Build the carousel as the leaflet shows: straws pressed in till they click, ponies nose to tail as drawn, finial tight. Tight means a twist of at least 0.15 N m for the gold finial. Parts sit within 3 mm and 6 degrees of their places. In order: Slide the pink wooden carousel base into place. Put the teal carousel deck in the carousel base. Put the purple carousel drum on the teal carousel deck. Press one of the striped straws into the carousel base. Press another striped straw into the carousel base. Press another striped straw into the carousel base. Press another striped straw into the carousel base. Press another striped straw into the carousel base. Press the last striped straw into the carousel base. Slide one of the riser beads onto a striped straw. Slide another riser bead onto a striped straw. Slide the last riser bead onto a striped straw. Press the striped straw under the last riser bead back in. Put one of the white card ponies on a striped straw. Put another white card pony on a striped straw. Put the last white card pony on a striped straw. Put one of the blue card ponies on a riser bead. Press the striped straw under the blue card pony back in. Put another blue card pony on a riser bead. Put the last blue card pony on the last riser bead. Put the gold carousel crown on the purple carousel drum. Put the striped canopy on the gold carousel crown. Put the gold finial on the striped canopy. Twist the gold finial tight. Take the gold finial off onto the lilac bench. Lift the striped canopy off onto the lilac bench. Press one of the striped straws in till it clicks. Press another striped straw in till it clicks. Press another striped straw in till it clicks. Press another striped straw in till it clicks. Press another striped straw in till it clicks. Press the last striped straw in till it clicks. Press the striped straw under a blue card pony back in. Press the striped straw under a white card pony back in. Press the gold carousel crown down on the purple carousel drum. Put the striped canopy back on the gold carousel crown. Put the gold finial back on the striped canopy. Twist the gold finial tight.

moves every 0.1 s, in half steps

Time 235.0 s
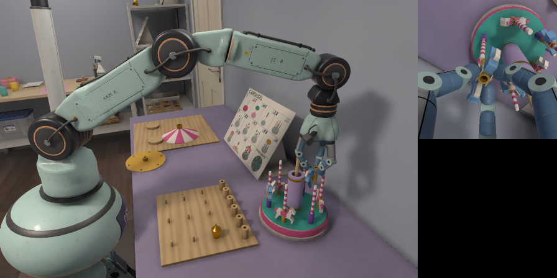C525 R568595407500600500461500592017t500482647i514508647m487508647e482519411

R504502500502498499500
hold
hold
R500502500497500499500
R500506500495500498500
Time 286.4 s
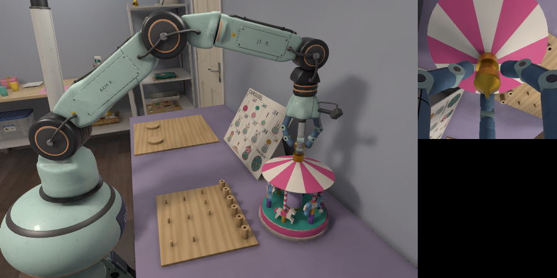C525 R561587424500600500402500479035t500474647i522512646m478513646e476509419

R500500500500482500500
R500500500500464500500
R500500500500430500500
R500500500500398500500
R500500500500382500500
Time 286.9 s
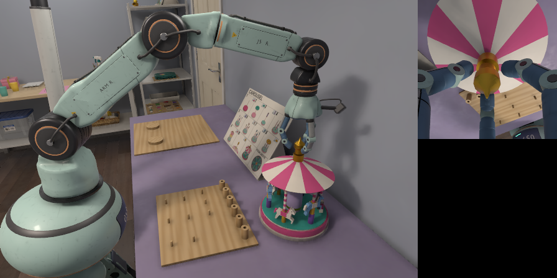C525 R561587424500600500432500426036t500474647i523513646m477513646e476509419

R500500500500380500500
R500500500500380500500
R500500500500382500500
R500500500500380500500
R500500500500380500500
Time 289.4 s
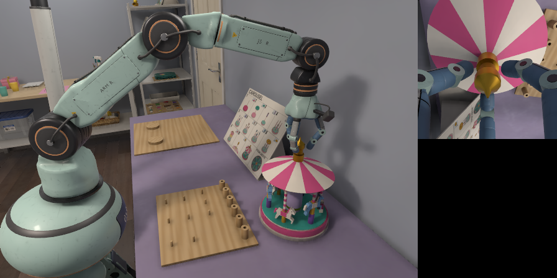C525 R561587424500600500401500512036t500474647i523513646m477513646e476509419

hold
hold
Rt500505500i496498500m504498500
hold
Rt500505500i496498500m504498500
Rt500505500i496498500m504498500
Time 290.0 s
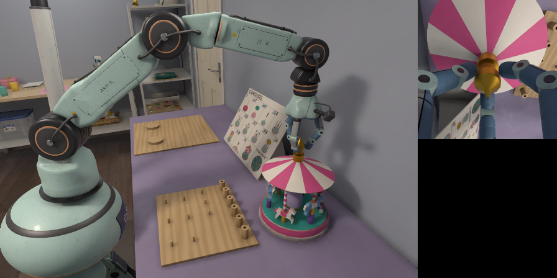C525 R561587424500600500401500511028t500479647i519511647m481511647e476509419

Rt500501500i496498500m504498500
Rt500502499i499499499m501499499
Rt500505497i495497497m505497497
Rt500509496i491495495m509494495
Rm510494496
Ri491495496
R500498500500502500500
R500498500500506500500
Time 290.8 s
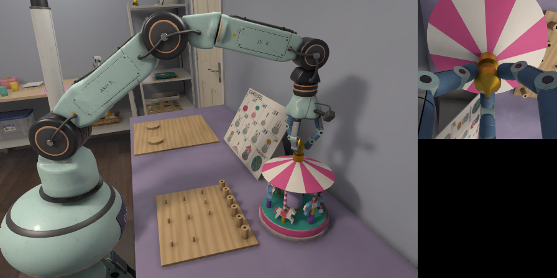C525 R561587424500600500401500512025t500480646i518511646m482511646e476509419

R500500500500518500500
R500500500500554500500
R500500500500590500500
R500500500500606500500
R500500500500610500500
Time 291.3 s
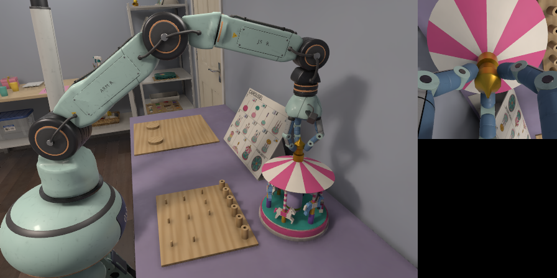C525 R561587424500600500424500565025t500480646i518510646m482511646e476509419

R500500500500610500500
R500500500500612500500
R500500500500612500500
R500500500500612500500
R500500500500612500500
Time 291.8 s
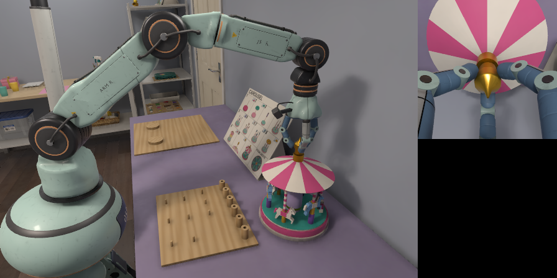C525 R561587424500600500516500599025t500480646i518510646m483511646e476509419

R500500500500612500500
R501500502500612500500
R501500502500612500500
R500500500500612500500
R500500500500610500500
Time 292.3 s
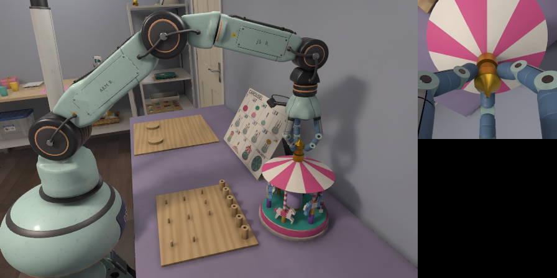C525 R561587424500600500594500535025t500480646i518510646m483511646e476509419

R500500500500610500500m508493495
R500500500500612500500
R500500500500610500500
R500500500500612500500
R500500500500612500500
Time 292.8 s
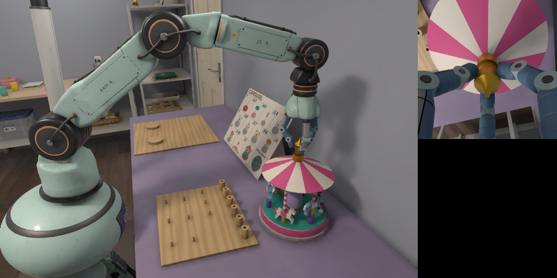C525 R561587424500600500578500437025t500480646i518510646m482510646e476509419

R500500500500610500500
R500500500500612500500
R500500500500612500500
R500500500500612500500
R500500500500612500500
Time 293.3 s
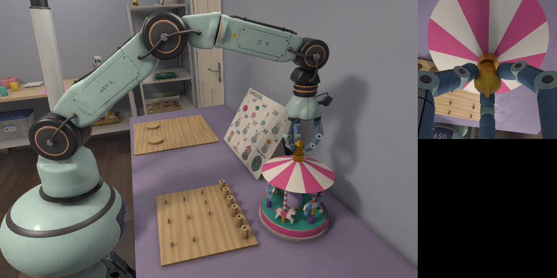C525 R561587424500600500486500401025t500480646i518510646m482510646e476509419

R500500500500612500500
R500500500500612500500
R500500500498612501500
R500500500498604501500
R500500500500578500500
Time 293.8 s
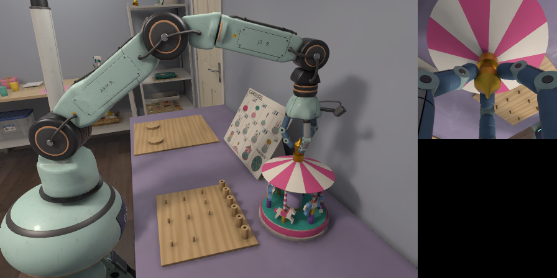C525 R561587424500600500412500452025t500480646i518510646m482510646e476509419

R500500500500546500500
R500500500500520500500
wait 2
Rt500506498i493497497m506495497
Rt500502499i498499499m502498499
Rt500499500i501500500m499501500
Rt500497500i503502500m497502500
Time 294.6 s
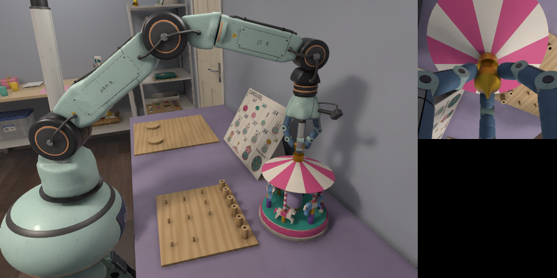C525 R561587424500600500402500480027t500479647i519511646m481511646e476509419

Rt500496500i504502500m497502500
R500500500
Rt500497500i501501500m498501500
Ri501501500
R500500500500498500500
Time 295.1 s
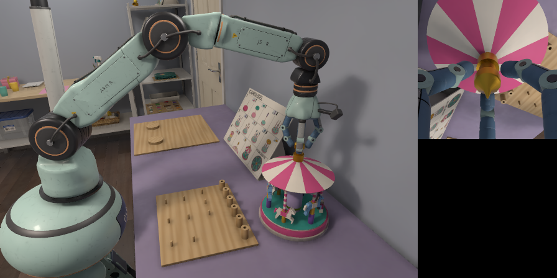C525 R561587424500600500402500480035t500474647i522513646m478513646e476509419

R500500500500484500500t500499500
R500500500500464500500m499500500
R500500500500432500500
R500500500500404500500
R500500500500390500500
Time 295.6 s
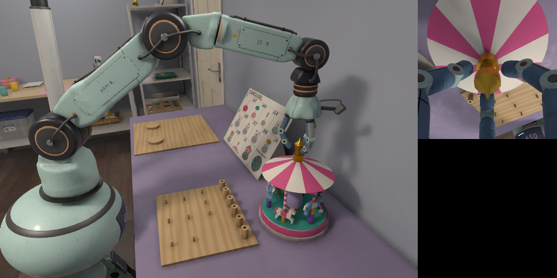C525 R561587424500600500423500437037t500473647i523513646m477513646e476509419

R500500500500390500500
R500500500500388500500
R499500498500388500500
R499500498500388500500
R500500500502388499500
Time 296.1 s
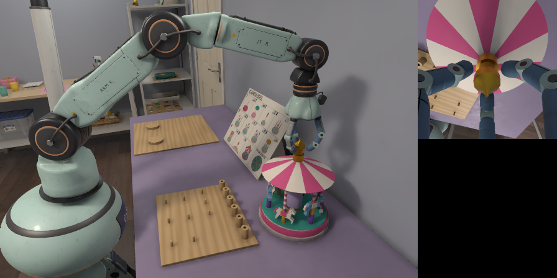C525 R561587424500600500526500403037t500473647i523513646m477513646e476509419

R500500500500388500500
R500500500500390500500
R500500500501390502500
R500500500501390502500
R500500500500386500500
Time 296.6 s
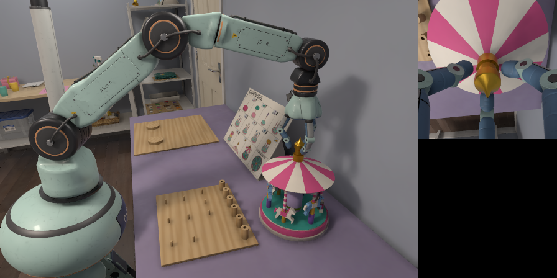C525 R561587424500600500596500473037t500473647i523513646m477513646e476509419

R500500500500388500500
R500500500500390500500
R500500500500388500500
R500500500500388500500
R500500500500388500500
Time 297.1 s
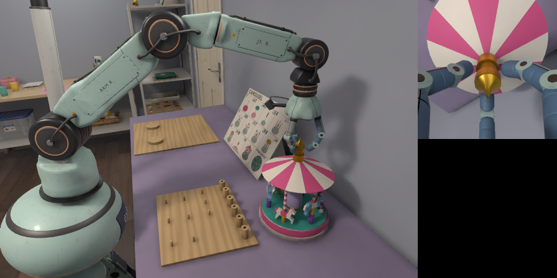C525 R561587424500600500572500570037t500473647i523513646m477513646e476509419

R500500500500390500500
R500500500500390500500
R500500500500388500500
R500500500500388500500
R500500500500388500500
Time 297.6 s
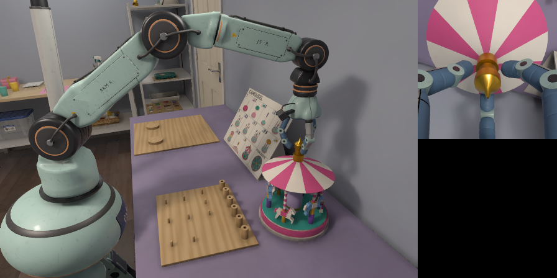C525 R561587424500600500477500597037t500473647i523513646m477513646e476509419

R500500500500390500500
R500500500500390500500
R500500500500388500500
R500500500500388500500
R500500500500396500500
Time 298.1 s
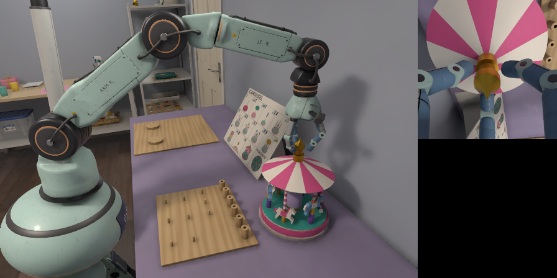C525 R561587424500600500405500530037t500473647i523513646m477513646e476509419

R500500500500436500500
R500500500500476500500
hold
hold
Rt500505500i497498500m504498500
hold
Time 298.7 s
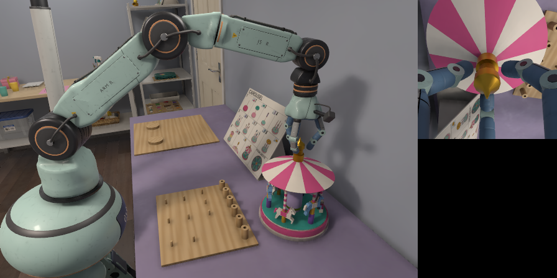C525 R561587424500600500401500511037t500474647i523513646m477513646e476509419

Rt500505500
Rt500505500i497498500m504498500
Rt500501500i497498500m504498500
Ri497498501m499500500
Ri499499501
Rt500505498i497498498m505497498
Rt500508497i494497496m509495496
Rt500507498i495497497m507496498
Rt500507498m507496498
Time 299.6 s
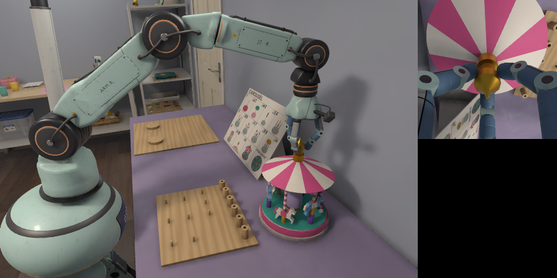C525 R561587424500600500401500511026t500480647i518510646m481511647e476509419

Ri495497498
R500500500500502500500m507495497
R500500500500506500500
R500500500500516500500
R500500500500554500500
R498500501500592500500
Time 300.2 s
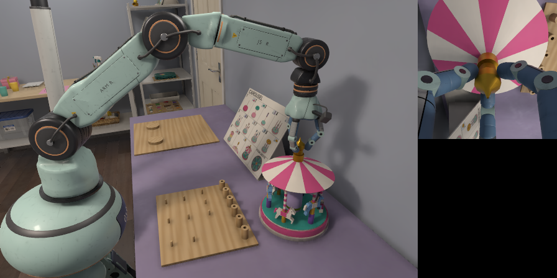C525 R561587424500600500402500522026t500480647i518510646m482511647e476509419

R498500501500606500500i493496497m506494497
R500500500500610500500t500507497i492496496m507494496
R500500500498610501500t500508497i491495496m508493496
R500500500498612501500
R500500500500612500500
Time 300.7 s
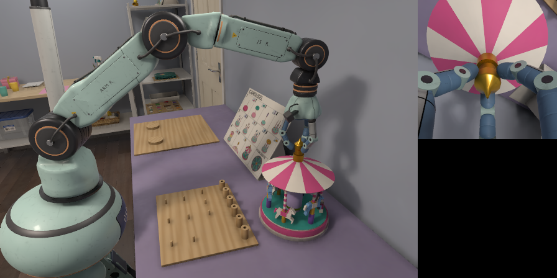C525 R561587424500600500475500597025t500480647i518510646m482511646e476509419

R500500500500612500500
R500500500500610500500
R500500500500612500500
R500500500500612500500
R500500500500612500500
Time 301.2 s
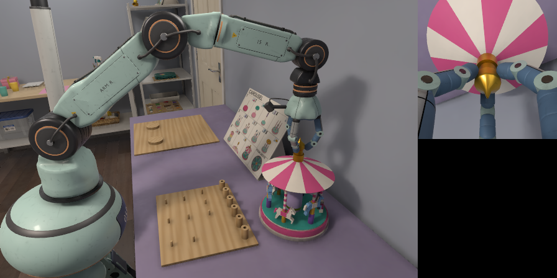C525 R561587424500600500571500570025t500480647i518510646m482511646e476509419

R500500500500610500500
R500500500500612500500
R500500500500612500500m508492496
R500500500500612500500
R500500500500612500500
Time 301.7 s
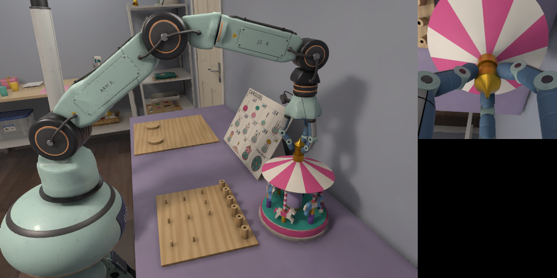C525 R561587424500600500597500474025t500480647i518510646m482511646e476509419

R500500500499610498500
R499500498499612498500
R499500498500612500500
R500500500500612500500
R500500500500610500500
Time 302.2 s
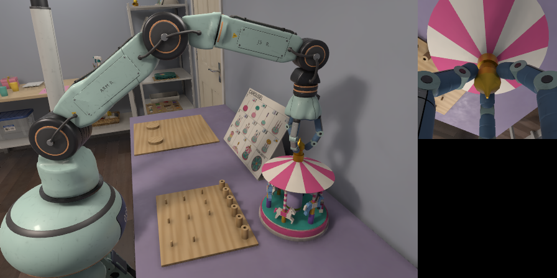C525 R561587424500600500527500404025t500480647i518510646m482510646e476509419

R500500500500612500500
R500500500500610500500
R500500500499612498500
R500500500499612498500
R500500500500612500500
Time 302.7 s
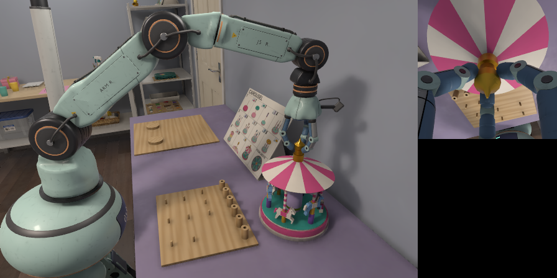C525 R561587424500600500431500427025t500480647i518510646m482510646e476509419

R500500500500608500500
R500500500500578500500
R500500500500544500500i491496496m507491496
R500500500500520500500t500507497i492497497m506492497
Rt500506497i494497497m504493497
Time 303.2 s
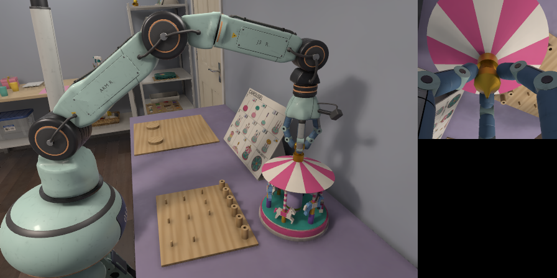C525 R561587424500600500402501480025t500480647i518510646m481510647e476509419

Rm505494497
hold
Rt500505498i496498498m504496498
Rt500502500i499499500m501499500
Rt500499500i501501500m499500500
Rt500497500i503502500m497501500
Rt500495500i504502500m496502500
Rm496502500
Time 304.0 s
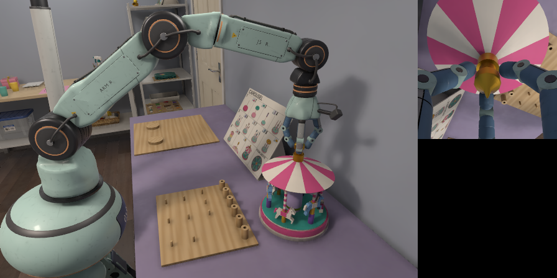C525 R561587424500600500402501480033t500476647i521512646m478511647e476509419

Rt500497500i502501500m498502500
hold
R500500500500498500500
R500500500500484500500
R500498500500464500500
R499496498500432500500
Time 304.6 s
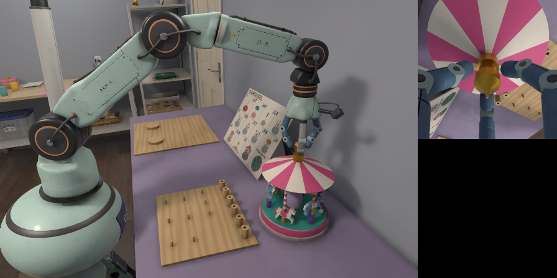C525 R561587424500600500405500468036t500474647i522513646m477513647e476509419

R499496498500404500500
R500496500500392500500
R500498500500388500500
R500498500500388500500
R500500500500390500500
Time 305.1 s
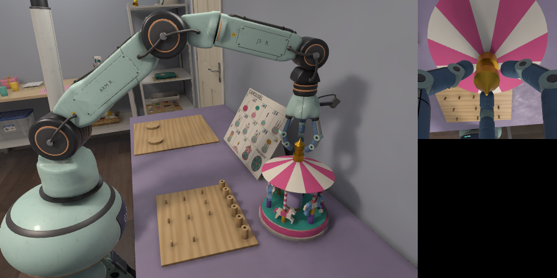C525 R561586424500600500464500407036t500474647i522513646m477513647e476508419

R500500500500388500500
R500500500500388500500
R500500500500388500500
R500500500500388500500
R500500500500390500500
